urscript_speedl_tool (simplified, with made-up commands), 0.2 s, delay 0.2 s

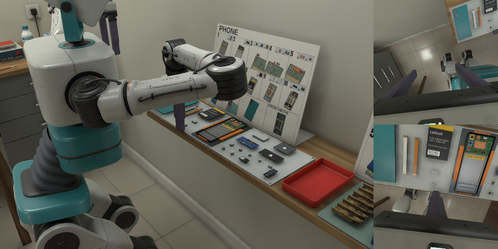R -44 552 1020, 0 100 0, 60 0 -80, 0. L -299 351 1295, 0 100 0, 45 0 -89, 128. Base. Camera 569, -2 47 88, 100 4 0

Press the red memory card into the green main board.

right: speedl(in_tool([0.000, 0.000, 0.000, 0.00, 0.00, 0.00]), a=5)
right: rq_move(217)
left: speedl(in_tool([0.000, 0.000, 0.000, 0.00, 0.00, 0.00]), a=5)
left: rq_move(0)
set_base([0.000, 0.000, 0.00])
